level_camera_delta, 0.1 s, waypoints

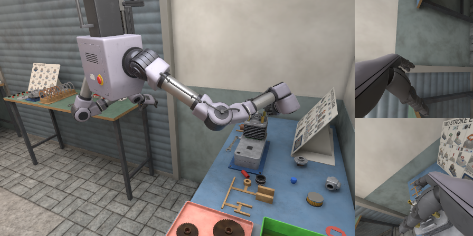R 392 457 1092, -65 37 66, 76 24 61, 96, tips 15 -12 123, 26 106 124, 5 103 125, -11 40 66, -27 37 59. L -237 597 1494, -24 74 63, -90 8 -44, 96, tips 15 12 123, 26 -105 124, 5 -106 125, -16 -106 122, -40 -102 103. Base. Camera 707, -2 42 91, 100 6 0

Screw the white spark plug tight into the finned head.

R500496500499497497497t500505501i499495501m500493500r500500499l500500499 L501499500500499499500 B500500500
